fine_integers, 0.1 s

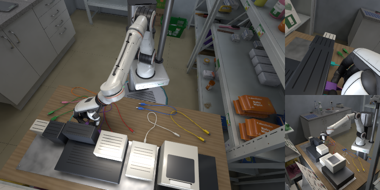R 529 -443 97, 29 -15 -94, -53 -84 -3, 4, tips 22 49 153, 26 84 155, 9 64 90, -14 60 80, -31 59 72. Base. Camera 866 -269 810, -54 18 -82, 23 97 5
52903,-44338,9679,29172,-8534,5074,376,2152,4881,15289,2554,8381,15531,887,6394,8954,-1405,6002,7974,-3107,5900,7227,0,0,0

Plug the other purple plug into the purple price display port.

53535,-44568,9653,28539,-8157,4829,0,2767,7286,14105,3055,5962,14211,889,6403,8956,-1424,6035,7960,-3047,5900,7211,-5,1,-1
